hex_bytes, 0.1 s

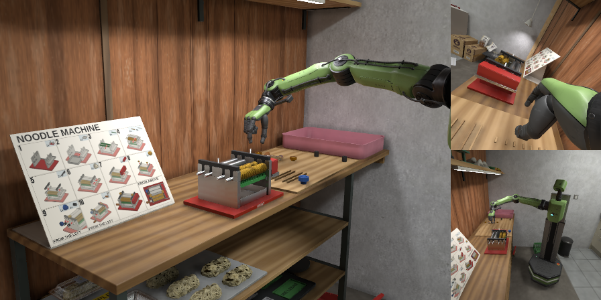R 117 323 1614, -3 98 -19, -75 -15 -64, 29, tips 15 17 125, 15 78 126, 6 43 74, -10 40 66. Base. Camera 469, 0 22 98, 100 0 0

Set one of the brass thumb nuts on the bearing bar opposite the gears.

7587277EF85E7C0885BD68008008008007E9800800800800800800800800800800
